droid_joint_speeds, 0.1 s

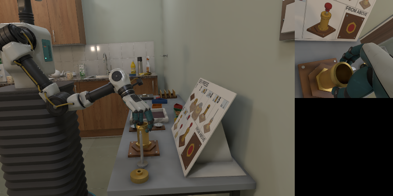R joints 25 -2 87 -26 -83 40, 546 -288 102, -1 0 -100, 73 -68 -1, 52, tips 15 13 124, 24 80 125, 7 81 126, -10 40 64, -22 39 58. Torso joints 391. Base. Camera 574 -1049 383, 0 98 -21, 100 -1 -5

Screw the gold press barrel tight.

[-0.14, 0.60, 0.44, 1.83, 0.12, -1.80, 0.45, 0.000, 0.000, 0.000, 0.000, 0.000, 0.000, 0.000, 0.000, 0.000, 0.000, 0.000, 0.000, 0.000, 0.000, 0.000, 0.000, 0.000, 0.000, 0.00]
